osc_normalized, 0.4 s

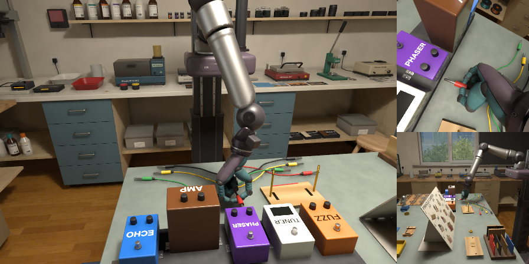R 585 6 33, 27 36 -89, -1 -93 -37, 0, tips 18 36 105, 19 57 108, 6 45 62, -10 42 56, -22 42 51. Base. Camera 1133 -158 499, -91 8 -41, 10 100 -1

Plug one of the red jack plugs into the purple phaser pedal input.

[0.010, 0.002, -0.002, 0.001, 0.000, -0.007, 1.00, 0.000, 0.000, 0.000, 0.000, 0.000, 0.000, 0.000, 0.000, 0.000, 0.000, 0.000, 0.000, 0.000, 0.000, 0.000, 0.000, 0.000, 0.000]
